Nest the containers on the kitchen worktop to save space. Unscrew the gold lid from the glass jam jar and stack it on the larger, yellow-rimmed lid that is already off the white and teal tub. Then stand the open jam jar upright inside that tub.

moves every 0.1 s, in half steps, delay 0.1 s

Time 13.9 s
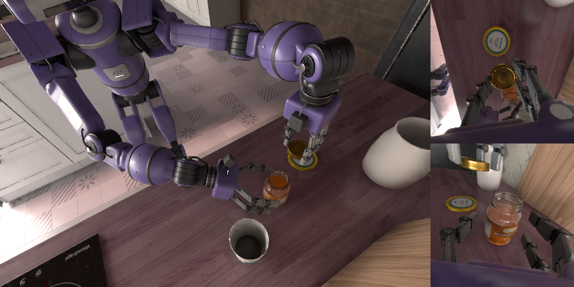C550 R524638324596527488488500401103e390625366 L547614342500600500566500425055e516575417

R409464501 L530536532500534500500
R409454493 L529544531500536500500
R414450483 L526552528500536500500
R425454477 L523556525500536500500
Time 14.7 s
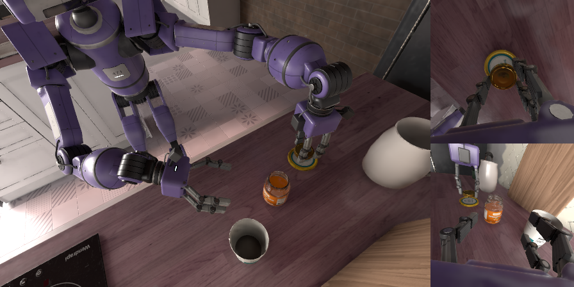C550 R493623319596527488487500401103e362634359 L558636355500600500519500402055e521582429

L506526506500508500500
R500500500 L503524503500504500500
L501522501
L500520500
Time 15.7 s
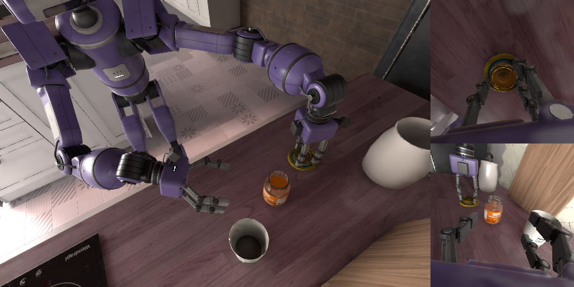C550 R493623319596527488488500401103e361634359 L559643356500600500514500401055e521585431

hold
hold
hold
hold
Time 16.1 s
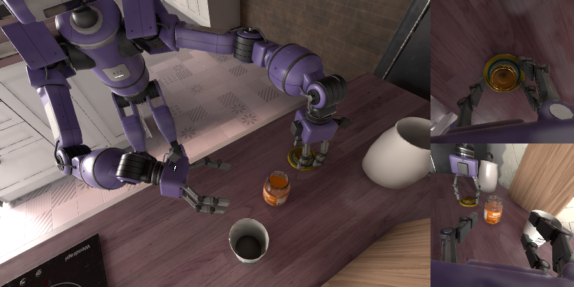C550 R493623319596527488488500401103e361634359 L559643356500600500514500401078e521585431

L500486500
L499470499499502499500
L490448490499512496500
L481434482499524493500
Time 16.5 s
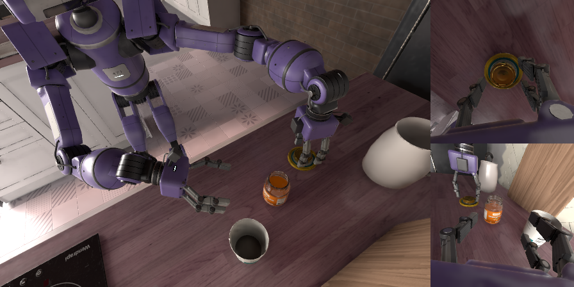C550 R493623319596527488488500401103e361634359 L559639356500600500512499401078e521584431

L477434475497530492500
L476442473496534490500
L476446473496534490500
L476448471496534490500
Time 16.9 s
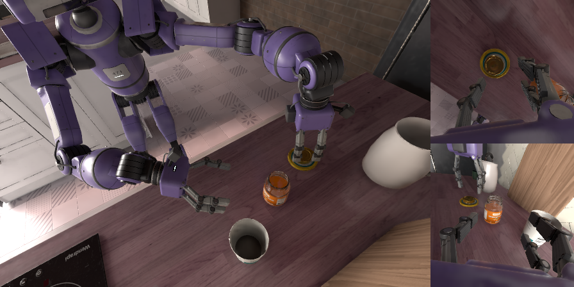C550 R493623319596527488488500401103e361634359 L553625350507600496488497401078e521578431

L474450469496534490500
L473452471496534490500
L471458469496534490500
L469464466496534490500
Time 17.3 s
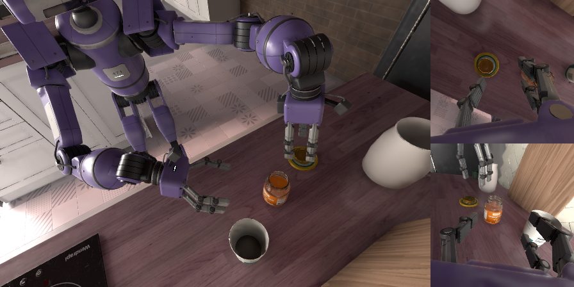C550 R493623319596527488488500401103e361634359 L548613343514599490461496408078e521575430

L467476462496534490500
L466484461496534490500
L461494459496536493500
L460500458494534492500
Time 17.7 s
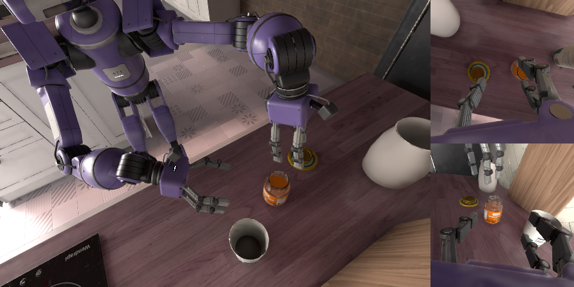C550 R493623319596527488488500401103e361634359 L540608335517597482438497422078e520573426

L461506457496532490500
L464508459497530492500
L471508469497522494500
L481506482497514497500
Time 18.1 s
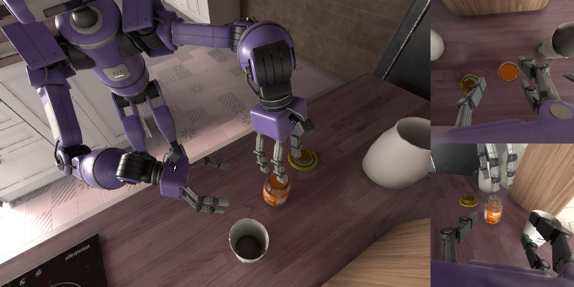C550 R493623319596527488488500401103e361634359 L531610326519595476421500439078e518575422

L493502493499506499500
hold
hold
L500514500
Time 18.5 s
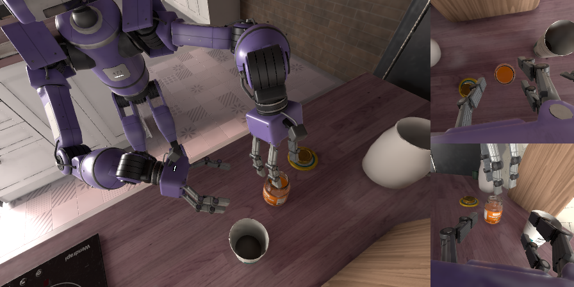C550 R493622319596527488488500401103e361634359 L530610324519595474418500442078e518576421

L500530500
L500544500
L500548500
L500542500
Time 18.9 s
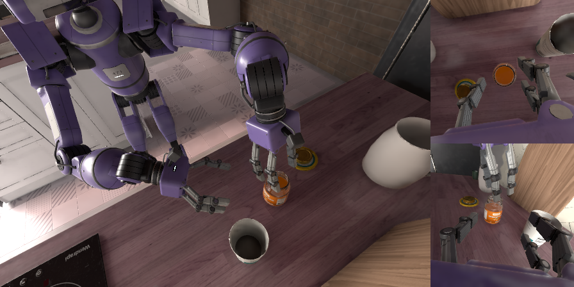C550 R493623319596527488488500401103e361634359 L530617324519595474418500442078e518578422

L500530500
L500516500
hold
hold
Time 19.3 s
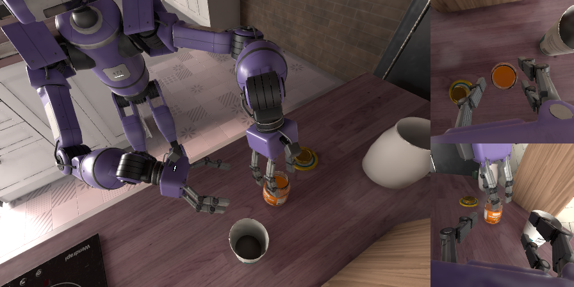C550 R493622319596527488488500401103e361634359 L530623324519595474418500442078e518581423

L500500500500500500460
L500500500
hold
hold
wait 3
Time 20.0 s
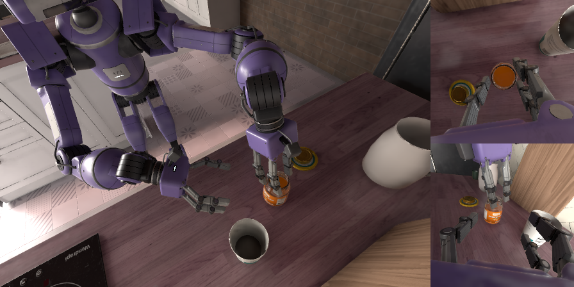C550 R493623319596527488488500401103e361634359 L530623324519595474418500442048e518581423

hold
L500498500
L500488500
L500472500
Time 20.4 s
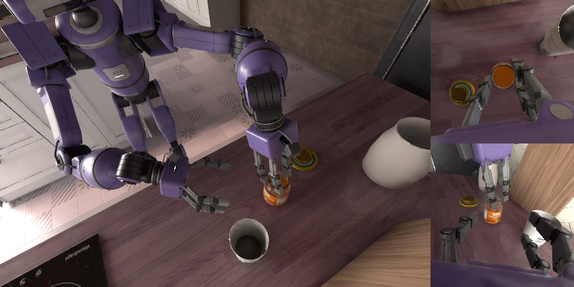C550 R493623319596527488488500401103e361634359 L530623324519595474418500442048e518581423

L497444497499502499500
L494422494
L491410489499506501500
L487408482499510501500
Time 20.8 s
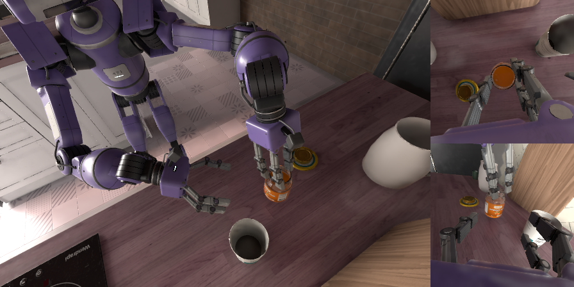C550 R493623319596527488488500401103e361634359 L530613324519595474418501443048e518577421

L478414468499512499500
L468422455499514499500
L457446438499514499500
L451470424499512499500
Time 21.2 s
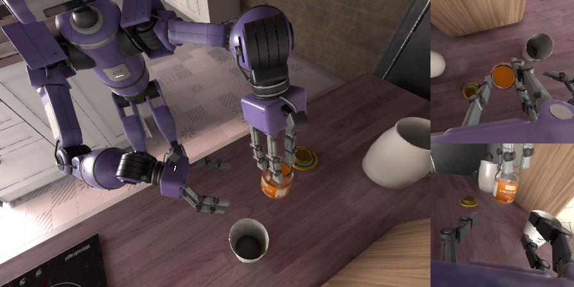C550 R493623319596527488488500401103e361634359 L525594317515595472413500451048e513569411

L445490419499510499500
L444498417499508499500
L447504423499508499500
L453504431499506499500
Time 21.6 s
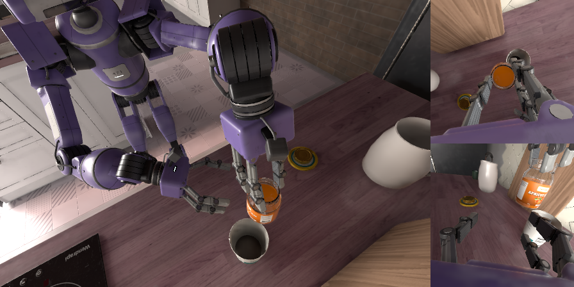C550 R493623319596527488488500401103e361634359 L513591299513595472409500458048e500564395

L467502451497504500500
L480500469497504500500
L493500487
hold
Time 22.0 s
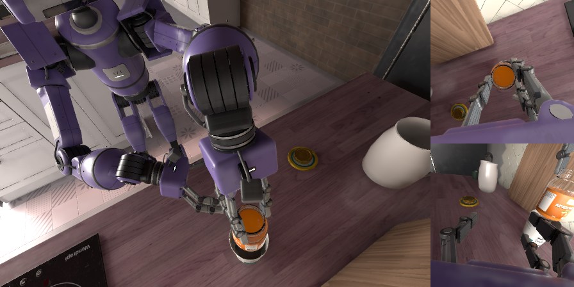C550 R493623319596527488488500401103e361634359 L506592288512595471408500462048e489562385

L501496501
hold
L500500500
L499512501
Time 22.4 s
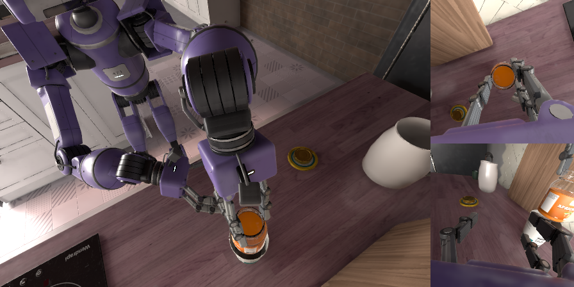C550 R493623319596527488488500401103e361634359 L505592287512595470407500462048e489561385

L500526503
L500544503
L500556503
L500556503
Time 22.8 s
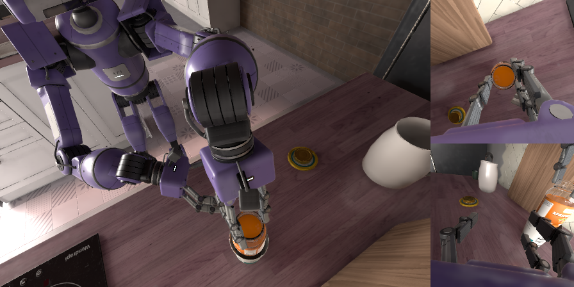C550 R493623319596527488488500401103e361634359 L505598287512595470408500462048e491566386

L500548503
L499534501
L499520501
L499514501
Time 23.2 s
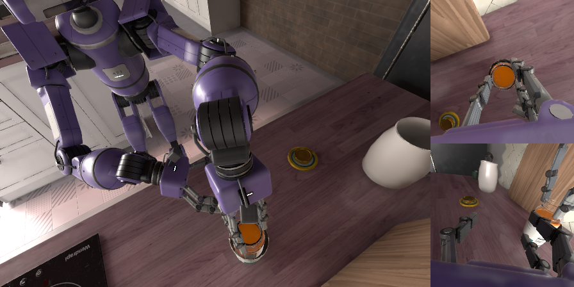C550 R493623319596527488488500401103e361634359 L506610288512595470407500462048e493572388

L499514501
L501514501
L500512500
L499506501
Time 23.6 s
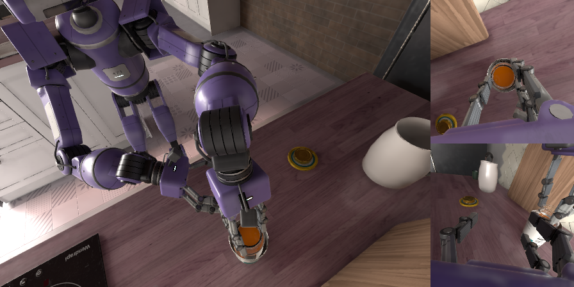C550 R493623319596527488488500401103e361634359 L506613288512595470408500462048e494574388

hold
hold
hold
R492498500 L501508499500500500530
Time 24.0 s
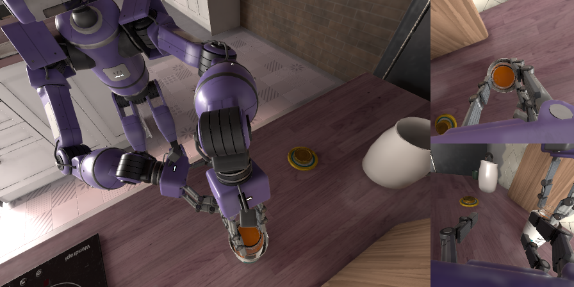C550 R493623319596527488488500401103e361634359 L505614288512595470407500462048e494574388

R480494503 L501506499
R462490508 L500494500
R446484512 L500480503
R432480515 L502454521496500499500
